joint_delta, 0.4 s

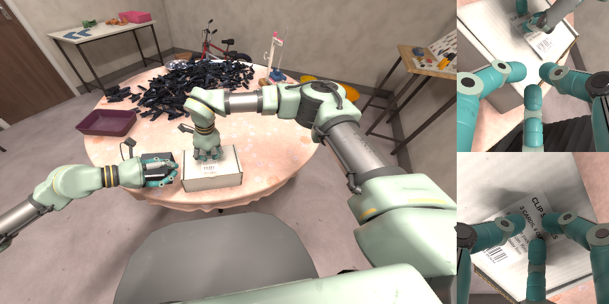R joints 90 12 -95 92 -128 100 -71, 511 8 105, 11 1 -99, 51 -86 5, 19, tips 0 -17 146, 15 9 146, -13 13 146. L joints 32 61 -44 124 -98 41 -65, 444 127 141, 34 -85 -40, -24 -49 84, 14, tips 0 15 146, 13 -7 147, -13 -8 147. Torso joints 264. Base. Head -8 48. Camera 103 -9 578, 66 -9 -75, -14 -99 0

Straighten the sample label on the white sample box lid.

R485515508601468529572505t500495502i500500500m496498502 L475568589385756635184501t500499500i500501500m500500500 B500500500
